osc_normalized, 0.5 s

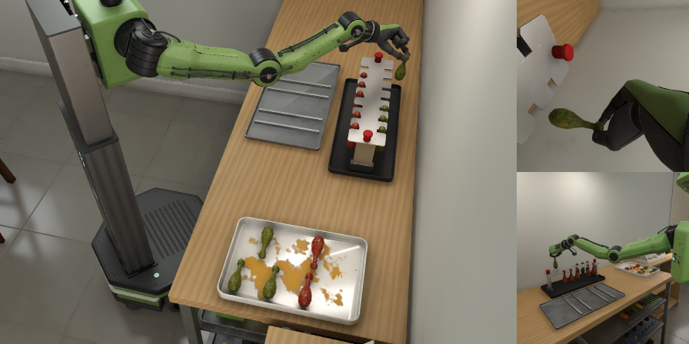R 816 -391 229, 42 -70 -57, 87 50 3, 4, tips 17 34 124, 16 61 125, 7 45 63, -10 43 56. Base. Camera -267 -1329 1200, 34 58 -74, 86 -51 -1

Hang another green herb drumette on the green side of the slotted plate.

[-0.111, 0.067, -0.425, 0.014, -0.013, 0.005, 1.00, 0.000, 0.000, 0.000, 0.000, 0.000, 0.000, 0.000, 0.000, 0.000, 0.000, 0.000, 0.000, 0.000, 0.000, 0.000]
